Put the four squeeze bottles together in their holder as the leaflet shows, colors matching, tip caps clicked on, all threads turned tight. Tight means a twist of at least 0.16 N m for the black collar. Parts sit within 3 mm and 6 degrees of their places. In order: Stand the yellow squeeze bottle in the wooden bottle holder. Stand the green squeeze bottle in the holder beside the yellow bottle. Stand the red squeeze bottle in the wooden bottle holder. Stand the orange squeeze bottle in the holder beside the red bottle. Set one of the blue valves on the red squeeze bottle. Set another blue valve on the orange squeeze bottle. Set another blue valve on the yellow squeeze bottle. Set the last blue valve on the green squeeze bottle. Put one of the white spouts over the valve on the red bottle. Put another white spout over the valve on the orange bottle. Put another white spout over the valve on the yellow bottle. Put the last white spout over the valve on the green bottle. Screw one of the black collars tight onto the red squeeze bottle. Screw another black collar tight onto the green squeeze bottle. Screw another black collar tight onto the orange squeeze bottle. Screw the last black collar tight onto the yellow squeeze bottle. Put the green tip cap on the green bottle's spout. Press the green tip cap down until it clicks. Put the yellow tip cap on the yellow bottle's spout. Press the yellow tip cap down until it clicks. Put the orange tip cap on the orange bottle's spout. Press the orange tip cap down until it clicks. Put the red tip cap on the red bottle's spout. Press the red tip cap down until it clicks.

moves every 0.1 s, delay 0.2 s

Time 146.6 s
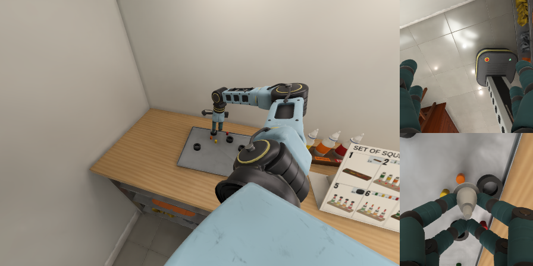C545 R532637396500600501507499600018t519484630i519518631m481506630r481494630e572553336 L370593219500600500558500581112t519566631i519434631m481434631r481566631e403550151 E446544

R564479481
R564479480
R564479480
R564479480
R564479480
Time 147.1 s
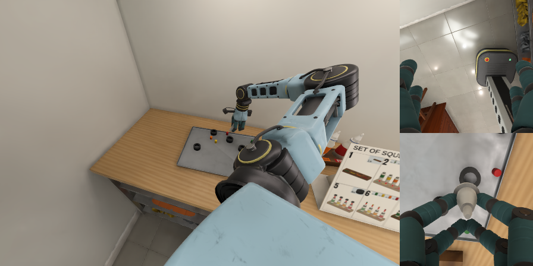C545 R559628388500600501507499600018t519484630i519518631m481506630r481494630e582539323 L369593219500600500558500581112t519566631i519434631m481434631r481566631e403550151 E446544

R564480480
R563480481
R563480481
R563479481
R563479480
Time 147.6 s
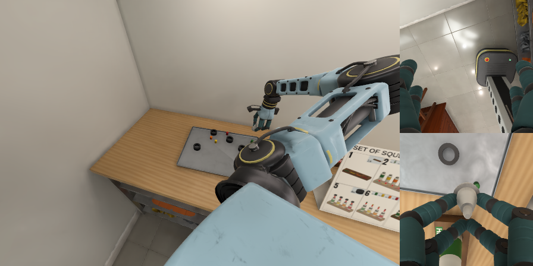C545 R585620380499600500507500600018t519484630i519518631m481506630r481494630e589533310 L369593219500600500558500581112t519566631i519434631m481434631r481566631e403550151 E446544

R563479480
R563480480
R560483481
R556488482
R540499487
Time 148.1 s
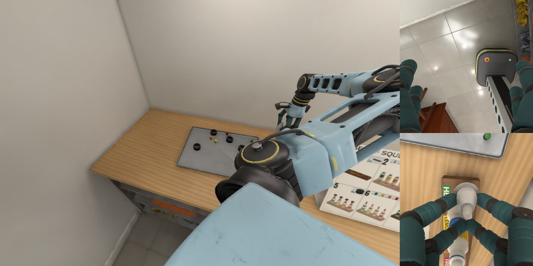C545 R612611372499600500507500600018t519484630i519518631m481506630r481494630e592533302 L369593219500600500558500581112t519566631i519434631m481434631r481566631e403550152 E446544

R524508492
R510509496
hold
R500501499
hold
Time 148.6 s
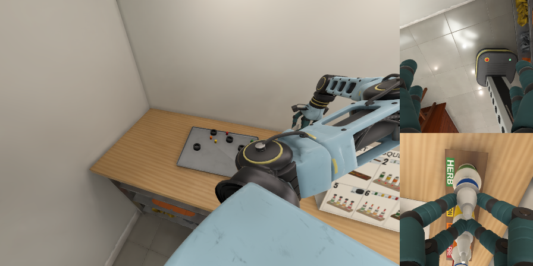C545 R623613369499600500507500600018t519484630i519518631m481506630r481494630e594536301 L369593219500600500558500581112t519566631i519434631m481434631r481566631e403550151 E446544

hold
hold
R500501500
R500503500
R501505500
R501506499
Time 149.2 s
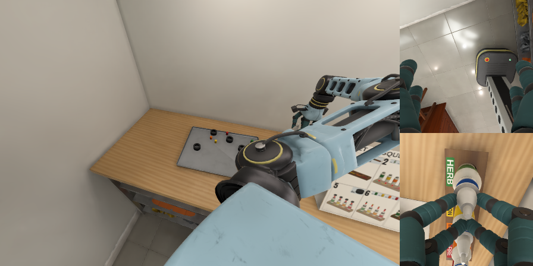C545 R623613369500600500507500600018t519484630i519518631m481506630r481494630e594537301 L369593219500600500558500581112t519566631i519434631m481434631r481566631e403550152 E446544

R501506499
R500506499
R500505499
R500505499
R500506499
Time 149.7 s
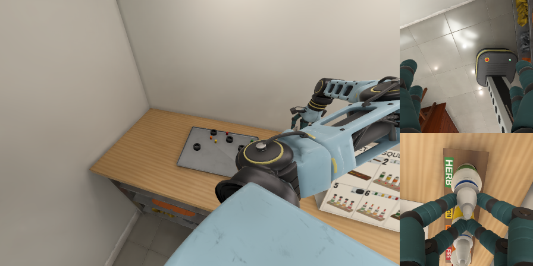C545 R623616369500600500507500600018t519484630i519518631m481506630r481494630e594538302 L369593219500600500558500581112t519566631i519434631m481434631r481566631e403550152 E446544

R500506499
R500505499
hold
R500499499
hold
